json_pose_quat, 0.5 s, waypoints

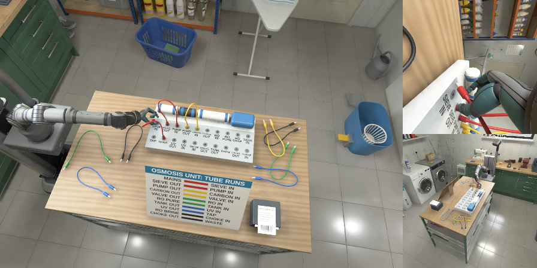R 711 102 79, 68 -1 -73, 5 100 3, 17, tips 13 18 104, 13 60 105, 5 36 63. Base. Camera 1011 -502 1191, -5 45 -89, 99 14 2
{"arm": {"position": [0.711, 0.102, 0.079], "rotation": [0.368, 0.031, 0.929, 0.005], "gripper": 0.017, "thumb": [0.013, 0.018, 0.104], "index": [0.013, 0.060, 0.105], "middle": [0.005, 0.036, 0.063]}, "base": [0.000, 0.000, 0.000]}

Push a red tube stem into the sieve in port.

{"arm": {"position": [0.679, 0.093, 0.095], "rotation": [0.274, 0.117, 0.936, 0.188], "gripper": 0.018, "thumb": [0.013, 0.018, 0.105], "middle": [0.005, 0.037, 0.062]}}
